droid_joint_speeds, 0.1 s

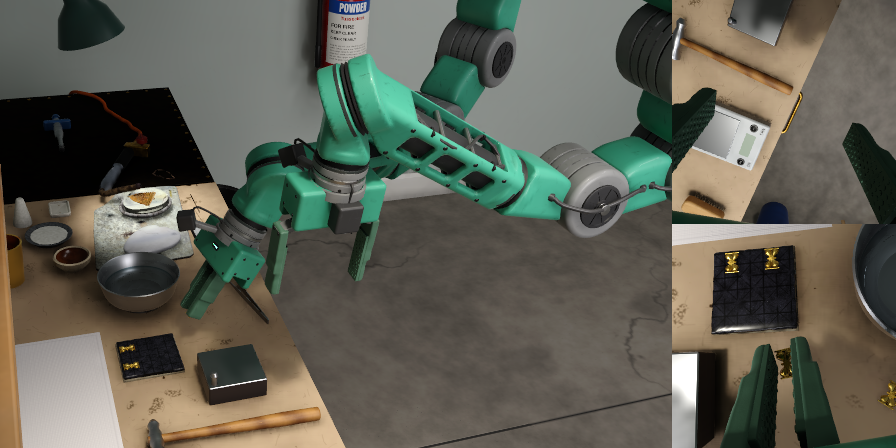R joints -30 11 28 62 144 83 -3, 600 54 42, 55 8 -83, 17 -99 1, 13. L joints 4 -17 87 52 117 159 -153, 480 249 219, 10 -9 -99, -99 -13 -9, 104. Torso joints 242. Base. Camera 807 1116 839, -32 -80 -51, -94 34 6

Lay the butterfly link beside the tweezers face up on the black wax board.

[-0.20, 0.63, -0.33, -0.58, -0.33, -0.22, 0.85, 1.00, 0.00, -0.01, 0.01, 0.00, 0.00, 0.00, 0.00, 0.00, 0.000, 0.000, 0.000, 0.00]
